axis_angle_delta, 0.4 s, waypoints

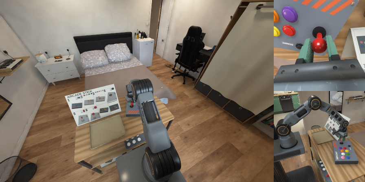R 588 -58 110, -1 0 -100, -10 99 0, 33. Base. Camera 17 133 817, 68 -30 -67, -40 -92 0

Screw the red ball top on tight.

position: 0.0 0.0 0.2; gripper: 4.8
base: 0.0 0.0 0.0
